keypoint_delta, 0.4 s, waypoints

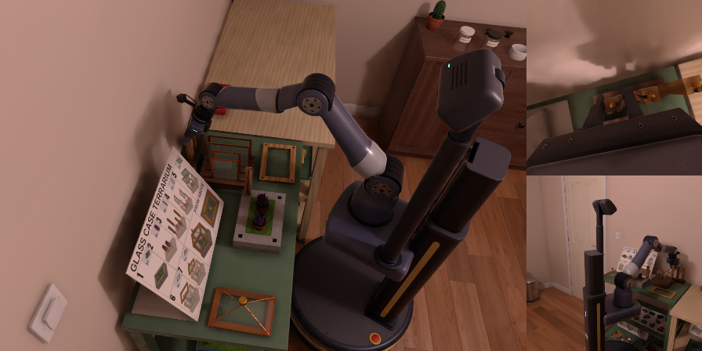R -219 1015 1010, -45 89 5, 10 0 99, 35. Base. Camera 1143, 4 77 64, 100 -5 0

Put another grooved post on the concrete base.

R500500498504500538497499469 B500501500
